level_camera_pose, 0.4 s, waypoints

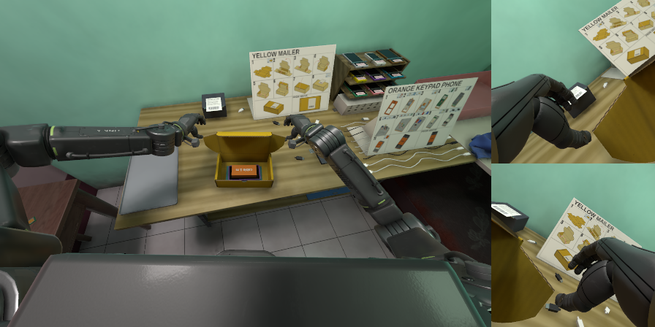R 160 456 443, -22 89 39, -7 -41 91, 40, tips 13 13 104, 18 66 105, 4 65 105, -11 66 102, -23 68 92. L -166 455 446, 23 89 38, -9 41 -91, 41, tips 12 -12 105, 18 -66 105, 4 -65 105, -10 -66 102, -23 -68 92. Base. Head 1 57. Camera 610, 0 84 54, 100 0 0
R540614361478589539493459591040t500500500i500500500m500500500r500500500l500500500 L458614362523589538491541409041t500500500i500500500m500500500r500500500l500500500 B500500500 E500500

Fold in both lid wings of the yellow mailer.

R537614360477590538492459591040t500501500 L460614360523589538491541409041 E499500
